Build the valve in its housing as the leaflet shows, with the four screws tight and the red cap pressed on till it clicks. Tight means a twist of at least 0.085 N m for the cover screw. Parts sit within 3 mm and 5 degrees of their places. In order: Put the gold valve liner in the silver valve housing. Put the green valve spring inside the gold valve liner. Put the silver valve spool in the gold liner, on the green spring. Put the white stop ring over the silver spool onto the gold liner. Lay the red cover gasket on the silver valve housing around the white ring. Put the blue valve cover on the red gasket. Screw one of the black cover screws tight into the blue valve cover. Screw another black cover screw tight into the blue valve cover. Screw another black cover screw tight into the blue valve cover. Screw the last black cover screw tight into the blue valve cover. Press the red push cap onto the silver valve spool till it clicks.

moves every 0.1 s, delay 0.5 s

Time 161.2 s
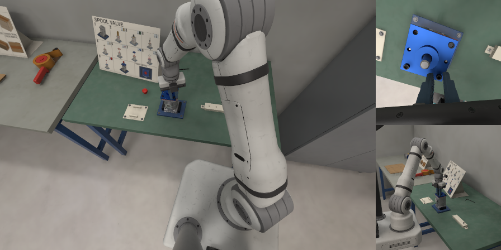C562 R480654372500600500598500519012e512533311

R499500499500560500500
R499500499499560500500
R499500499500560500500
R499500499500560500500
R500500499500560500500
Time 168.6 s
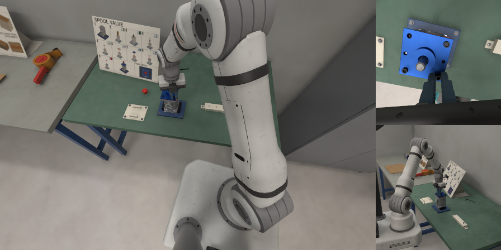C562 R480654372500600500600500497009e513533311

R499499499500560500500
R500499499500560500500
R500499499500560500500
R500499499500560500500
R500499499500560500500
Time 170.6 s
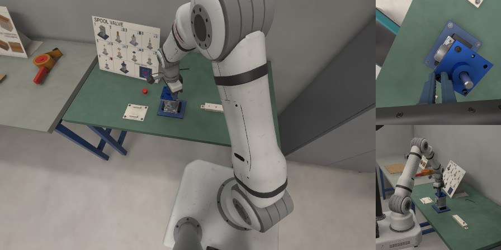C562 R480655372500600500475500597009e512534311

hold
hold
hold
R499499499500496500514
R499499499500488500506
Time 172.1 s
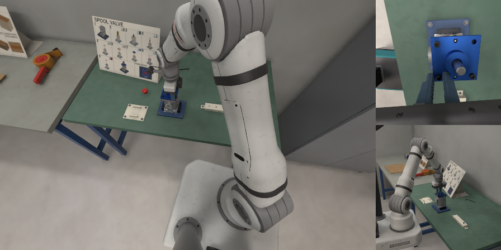C562 R480655372500600500503500600015e512534311

R500500500499441500500
R500500500500441500500
R500499500500440501500
R500499500500440501500
R500500500500441500500
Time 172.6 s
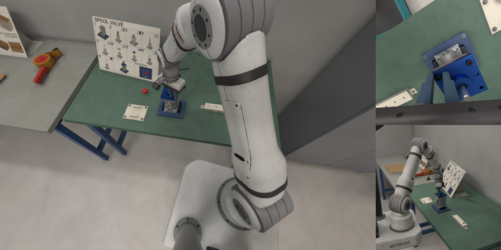C562 R480655372500600500407500537015e512534312

R500500499500441500500
R500500499500441500500
R501500500500441500500
R500500500500441500500
R500499500500441500500
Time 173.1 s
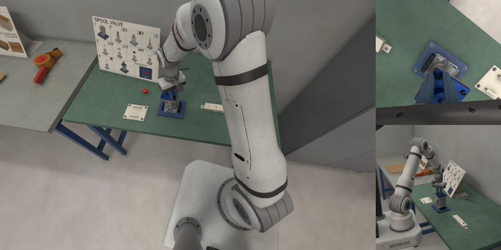C562 R480655372499600500426500433015e512533311

R500499500500441500500
R500500500500441500500
R500500500499441500500
R500500500499440500500
R500500500500440501500
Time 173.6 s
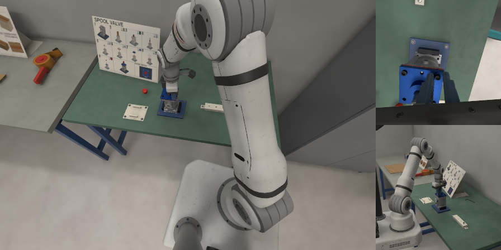C562 R480655372500600501527501404015e513533311

R500500500500445501500
R500499500500466500500
R500500500500488500500
hold
hold
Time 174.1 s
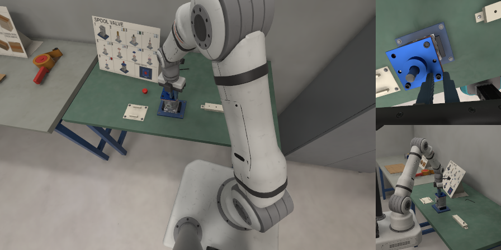C562 R480655372500600500598500482015e512533311

R500499500500505500485
R500499500500512500500
R500500500500527500500
R499500500500542500500
R499500500500550500500
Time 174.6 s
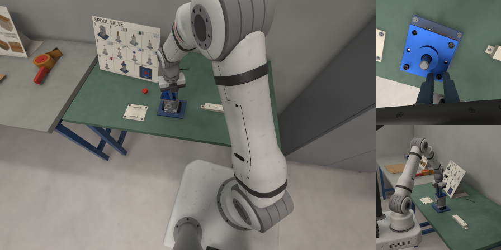C562 R480655372500600500597500524015e512533312

R499500500500553500500
R499500500500554499500
R499500500500554499500
R500500500501554500500
R500500499501554500500
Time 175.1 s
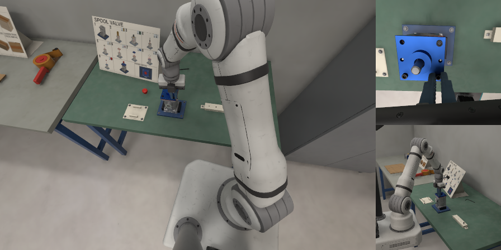C562 R480655372499600500597501476008e512533312

R500500499500553500500
R500500499499553500500
R500500499500554500500
R500500499500554500500
R500500499500554500500
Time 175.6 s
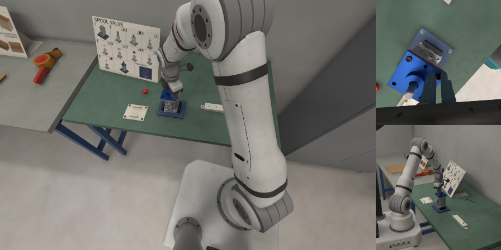C562 R480655372499600501531501405008e513533311

R500500499499554500500
R500500499499553500500
R500500499500553500500
R500500499500554500500
R499500499500554500500
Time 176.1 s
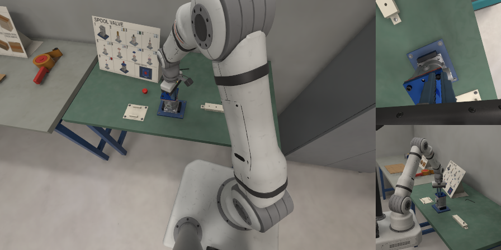C562 R480655372500600501436500423008e513533311

R499500499500554500500
R499500499500550500500
R499500499499531500500
R499500499499512500500
R500500499500502500500
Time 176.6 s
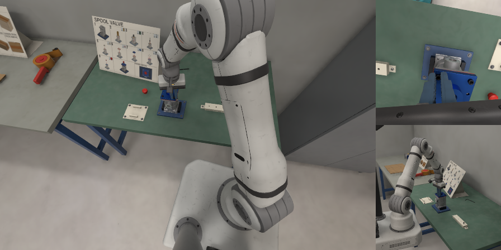C562 R480655372500600501401500513008e512533311

hold
hold
R500500500500524500500
R500500499500547500500
R500500500500556500500
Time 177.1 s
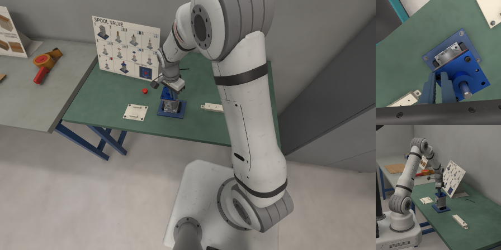C562 R480655372500600500424500565008e512533311

R500500500500557500500
R500500499500557499500
R500500499500556499500
R500500499500557500500
R501500499500553500500
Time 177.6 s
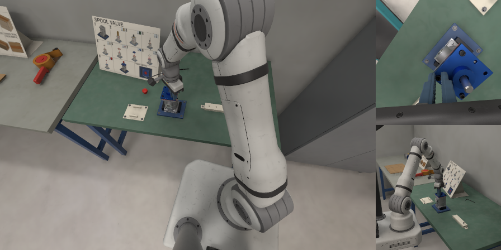C562 R480655372500600500460500592009e513533311

R500500498500533500500
R500500499500512500500
R500500499499502500500
hold
hold
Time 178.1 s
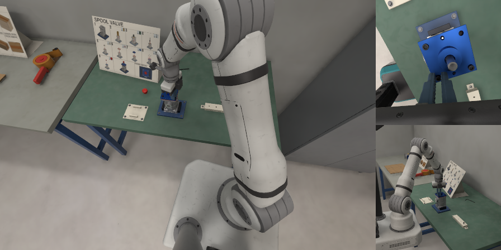C562 R480655372500600500552500585009e512533311

R500500499500499500514
R500500499500500500512
hold
hold
hold
